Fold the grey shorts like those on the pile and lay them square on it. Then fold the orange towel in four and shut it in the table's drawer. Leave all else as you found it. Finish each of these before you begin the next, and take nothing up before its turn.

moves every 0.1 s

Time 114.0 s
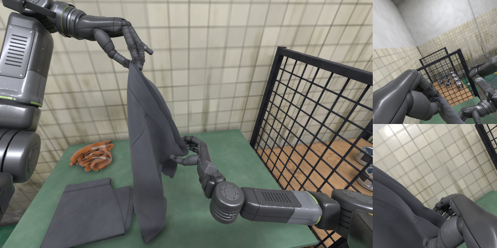C535 R493592350417523551547477585052t515513624i521581625m504580625r488581621l473584609e598596297 L470524349553584485415550480000t514463624i522451625m504452626r488453622l472412610e416551301 E491534

Rt500504500i500495500m500495500r500495500l500496500
Rt500504500i500495500m500495500r500495500l500496500
Rt500504500i500495500m500495500r500495500l500496500
Rt500504500i500495500m500495500r500495500l500496500
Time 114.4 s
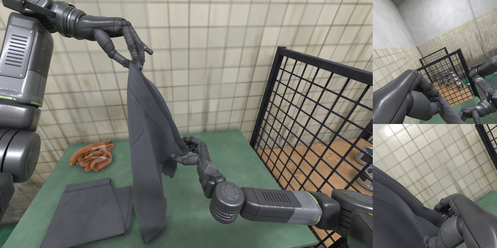C535 R493592350417523551547477585042t515517624i521574625m504574625r488575621l473578609e598596297 L470524349553584485415550480000t514463624i522451625m504452626r488453622l472412610e416551301 E491534

Rt500504500i500495500m500495500r500495500l500496500
Rt500504500i500495500m500495500r500495500l500496500
Rt500504500i500495500m500495500r500495500l500496500
Rt500504500i500495500m500495500r500495500l500496500
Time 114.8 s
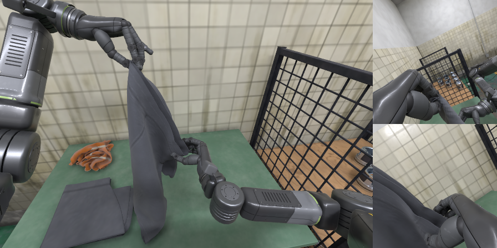C535 R493592350417523551547477585031t515522624i521568626m504568625r488569621l473573609e598596297 L470524349553584485415550480000t514463624i522451625m504452626r488453622l472412610e416551301 E491534

Rt500504500i500494500m500495500r500495500l500495500
Rt500504500i500494500m500495500r500495500l500495500
Rt500505500i500494500m500495500r500495500l500495500
Rt500505500i500494500m500495500r500495500l500495500
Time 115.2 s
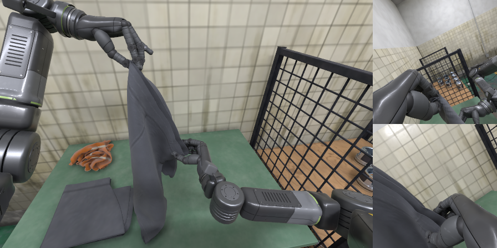C535 R493592350417523551547477585020t515526624i521561626m504562625r488563621l473567609e598596297 L470524349553584485415550480000t514463624i522451625m504452626r488453622l472412610e416551301 E491534

Rt500505500i500494500m500495500r500495500l500495500
Rt500505500i500494500m500495500r500495500l500495500
Rt500505500i500494500m500495500r500495500l500495500
Rt500505500i500494500m500495500r500495500l500495500
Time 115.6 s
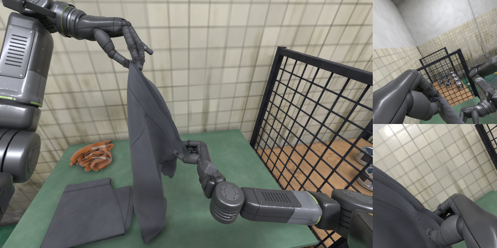C535 R493592350417523551547477585008t515532625i521554626m504556625r488557622l472561609e598596297 L470524349553584485415550480000t514463624i522451625m504452626r488453622l472412610e416551301 E491534

Rt500505500i500493499m500495500r500495500l500495500
Rt500505500i500494498m500495500r500495500l500495500
Rt500506500m500495500r500495500l500494500
Rm500495500r500495500l500494500
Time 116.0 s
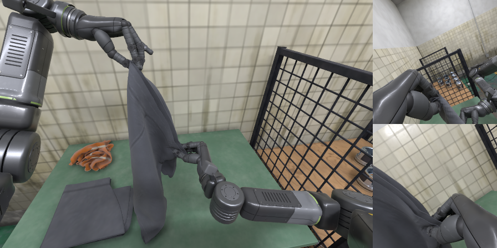C535 R493592350417523551547477585001t515534626i521549625m504551626r488551622l472555609e598596297 L470524349553584485415550480000t514463624i522451625m504452626r488453622l472412610e416551301 E491534

Rt501519494i499491497m500495498r500496500l500494500
Rt504534485i498484493m501491495
Rt506544476i497478488m501488492
Rm501488493
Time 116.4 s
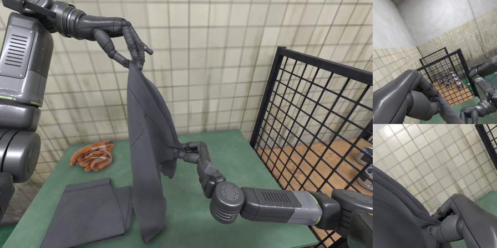C535 R493592350417523551547477585000t515536625i521549625m505549626r488547622l472549609e598596297 L470524349553584485415550480000t514463624i522451625m504452626r488453622l472412610e416551301 E491534

Rt505542477
hold
hold
hold
Rm502490494
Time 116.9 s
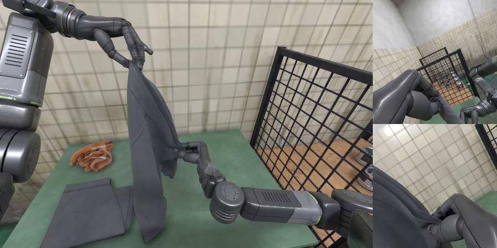C535 R493592350417523551547477585000t516538625i522550626m503548625r488547622l472549609e598596297 L470524349553584485415550480000t514463624i522451625m504452626r488453622l472412610e416551301 E491534

hold
B500505500
B500517499
B500531498
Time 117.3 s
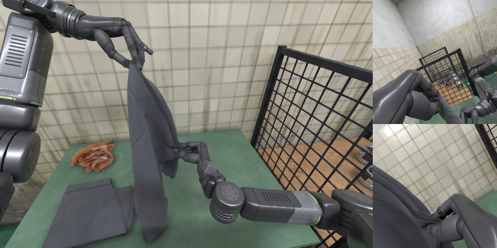C535 R492592349417522551547477585000t516538625i522550626m506548625r488547622l472549609e596596297 L469524349552584485415549480000t514463624i522451625m504452626r488453622l472412610e415551301 E491534

B501538497
B501534498
B500521499
hold
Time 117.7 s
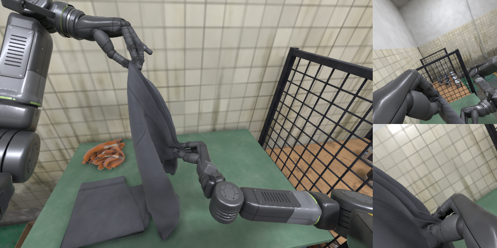C535 R494592350418524551546476585000t516538625i522550626m506548625r488547622l472549609e602596297 L470525349554583485416551480000t514463624i522451625m504452626r488453622l472412610e421551302 E492534

hold
hold
R502499499500500500500
hold
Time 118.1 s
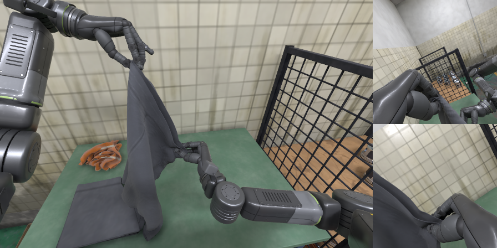C535 R493592350417522551547477585000t516538625i522550626m506548625r488547622l472549609e595596297 L470524349552584485415549480000t514463624i522451625m504452626r488453622l472412610e414551301 E491534

hold
hold
hold
hold
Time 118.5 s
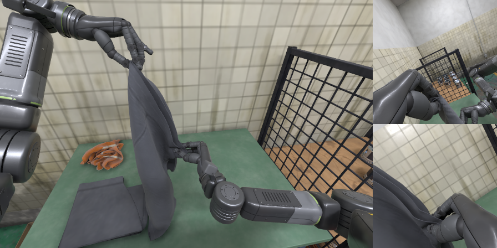C535 R493592350417523551547477585000t516538625i522550626m506548625r488547622l472549609e598596297 L470524349553584485416550480000t514463624i522451625m504452626r488453622l472412610e417551301 E491534

hold
hold
hold
hold
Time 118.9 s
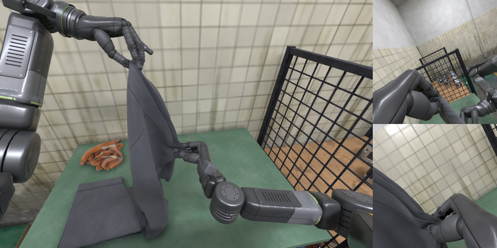C535 R493592350417523551547477585000t516538625i522550626m506548625r488547622l472549609e597596297 L470524349552584485415549480000t514463624i522451625m504452626r488453622l472412610e416551301 E491534

R506496501504498499500 L499499498500496501500
R514494503507497499500 L500499499501493502500
R518493504508496499500 L501499499501491502500
R518492503508495498500 L502498499501491502500
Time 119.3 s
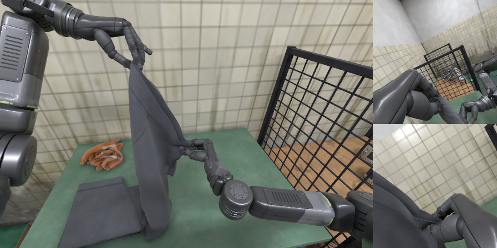C535 R498590351415520550542469585000t516538625i522550626m506548625r488547622l472549609e603593294 L470524349552585491417548472000t514463624i522451625m504452626r488453622l472412610e414553301 E491534

R517491504509495497500 L501499499501491502500
R516491504509495497500 L501499499501491502500
R516491505509494496500 L501499499501491502500
R516491504509494495500 L501499499501491502500
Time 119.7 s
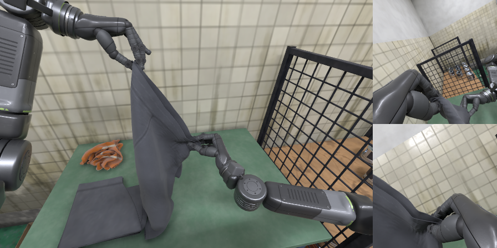C535 R504587353413518546535458584000t516538625i522550626m506548625r488547622l472549609e611588289 L471525350550587498419546464000t514463624i522451625m504452626r488453622l472412610e411555300 E491534

R516490504508495494500 L501499499501491502500
R516490504508495493500 L501499500501491502500
R516489504508494492500 L501499500501491502500
R515490504508494492500 L501500500501491502500
